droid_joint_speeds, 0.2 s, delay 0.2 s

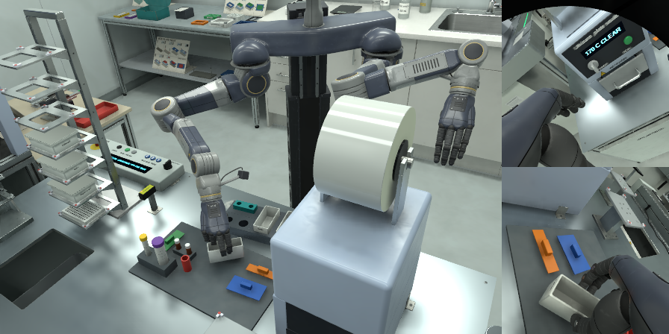R joints 75 75 -99 96 62 -47 20, 516 -327 70, 1 1 -100, 99 15 1, 31, tips 15 25 124, 24 71 125, 7 71 125, -10 41 57, -21 41 52. L joints -28 99 69 103 -65 -115 -94, 462 269 305, 0 0 -100, -87 50 0, 96, tips 15 12 123, 21 -106 124, 4 -106 125, -13 -107 122, -28 -104 102. Torso joints 566. Base. Camera 1340 -207 898, -82 -2 -57, 3 100 -8

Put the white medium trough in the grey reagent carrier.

[-0.12, 0.12, 0.05, 0.27, 0.27, -0.02, -0.35, 0.83, 0.000, 0.000, 0.000, 0.000, 0.000, 0.000, 0.000, 0.000, 0.000, 0.003, 0.011, -0.005, 0.000, 0.000, 0.000, 0.00, 0.00, 0.00, 0.00, 0.00, 0.00, 0.00, 0.00, 0.000, 0.000, 0.000, 0.000, 0.000, 0.000, 0.000, 0.000, 0.000, 0.000, 0.000, 0.000, 0.000, 0.000, 0.000, 0.002, 0.000, 0.000, 0.00]
